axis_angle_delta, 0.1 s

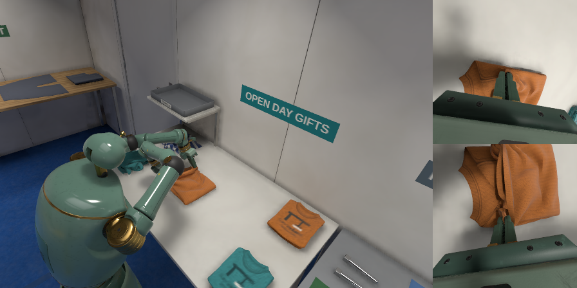R 499 104 58, 38 -27 -89, 4 -95 31, 3. L 668 100 60, 26 -32 -91, 6 -94 34, 3. Base. Camera -6 -822 997, 56 61 -56, 76 -64 5

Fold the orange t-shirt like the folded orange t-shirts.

right position: 0.0 0.3 -0.2; rotation: -1.00 -0.06 -0.02 0.5; gripper: 0.1
left position: -0.1 0.3 -0.3; rotation: -0.94 0.33 0.07 0.9; gripper: 0.1
base: 0.0 0.0 0.0
